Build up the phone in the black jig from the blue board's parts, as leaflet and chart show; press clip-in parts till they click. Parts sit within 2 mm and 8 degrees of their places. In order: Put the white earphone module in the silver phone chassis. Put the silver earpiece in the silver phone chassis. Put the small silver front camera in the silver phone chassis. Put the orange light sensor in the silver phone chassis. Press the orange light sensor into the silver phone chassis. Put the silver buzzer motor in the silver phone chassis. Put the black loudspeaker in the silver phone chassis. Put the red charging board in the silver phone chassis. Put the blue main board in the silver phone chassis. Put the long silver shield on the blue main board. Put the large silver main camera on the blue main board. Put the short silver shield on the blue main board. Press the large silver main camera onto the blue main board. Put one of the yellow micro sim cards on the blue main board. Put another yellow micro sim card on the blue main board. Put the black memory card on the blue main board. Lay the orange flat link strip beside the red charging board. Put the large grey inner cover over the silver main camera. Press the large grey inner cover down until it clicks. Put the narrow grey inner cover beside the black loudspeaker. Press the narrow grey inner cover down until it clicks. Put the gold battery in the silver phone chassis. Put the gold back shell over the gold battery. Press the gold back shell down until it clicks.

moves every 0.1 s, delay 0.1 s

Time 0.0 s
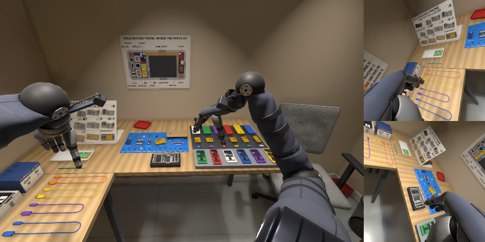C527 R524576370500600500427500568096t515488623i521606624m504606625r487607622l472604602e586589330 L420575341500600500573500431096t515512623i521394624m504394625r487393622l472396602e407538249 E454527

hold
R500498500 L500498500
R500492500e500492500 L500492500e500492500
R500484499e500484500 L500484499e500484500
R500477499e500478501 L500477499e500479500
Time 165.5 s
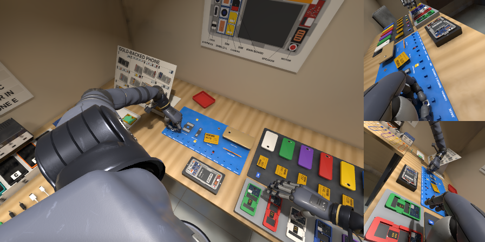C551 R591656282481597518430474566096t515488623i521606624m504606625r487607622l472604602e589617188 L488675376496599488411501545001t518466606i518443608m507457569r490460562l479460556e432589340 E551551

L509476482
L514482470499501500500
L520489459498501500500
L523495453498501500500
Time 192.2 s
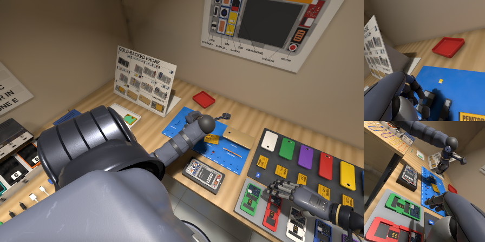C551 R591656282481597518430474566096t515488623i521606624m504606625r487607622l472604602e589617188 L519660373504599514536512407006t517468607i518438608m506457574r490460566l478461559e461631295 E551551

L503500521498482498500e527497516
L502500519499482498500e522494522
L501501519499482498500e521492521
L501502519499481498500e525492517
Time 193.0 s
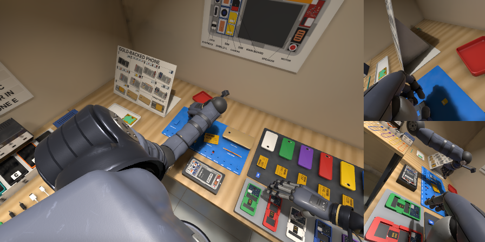C551 R591656282481597518430474566096t515488623i521606624m504606625r487607622l472604602e589617188 L521662389503599512580504440006t517468607i518438608m506457574r490460566l478461559e482626309 E551551

L501511510500485498500
L501514509500489499500
L500517505
L500516502
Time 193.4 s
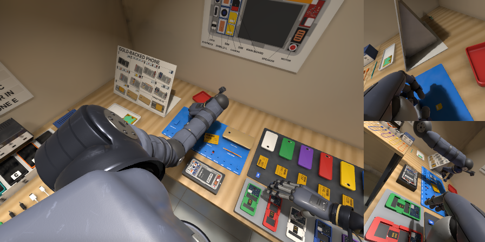C551 R591656282481597518430474566096t515488623i521606624m504606625r487607622l472604602e589617188 L521668394503599512590502457006t517468607i518438608m506457574r490460566l478461559e491622313 E551551

L499510500500500499500
hold
L500500500
hold
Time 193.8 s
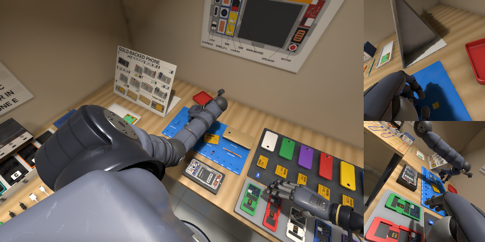C551 R591656282481597518430474566096t515488623i521606624m504606625r487607622l472604602e589617188 L521671394504599511590501457006t517468607i518438608m506457574r490460566l478461559e492622314 E551551

L500501500
L501509503
L502518506
L502519506
L501516503
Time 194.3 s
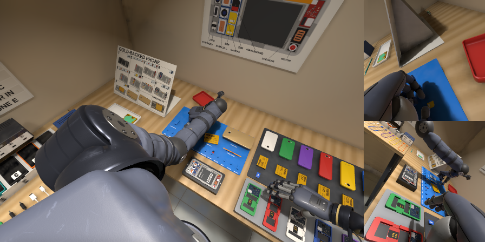C551 R591656282481597518430474566096t515488623i521606624m504606625r487607622l472604602e590617188 L522676395504599511590501457006t517468607i518438608m506457574r490460566l478461559e493621315 E551551

L500510501
L500505500
hold
hold
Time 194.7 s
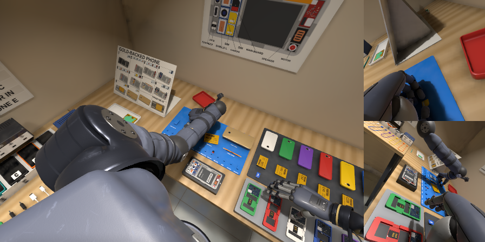C551 R591656282481597518430474566096t515488623i521606624m504606625r487607622l472604602e590617188 L522680396504599512590502457005t517468606i518438608m506457574r490460566l478461559e494620316 E551551

Lt500496500i500504500
Li500505500
hold
Lt500498501i500505501
